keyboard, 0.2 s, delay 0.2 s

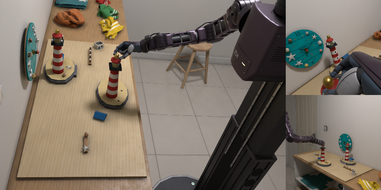R 14 756 1152, -63 53 -57, -67 0 74, 15, tips 12 20 104, 13 59 105, 5 36 62, -8 34 55, -18 32 50. Base. Camera 1032, 11 64 76, 99 -17 0

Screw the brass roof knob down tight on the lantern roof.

-
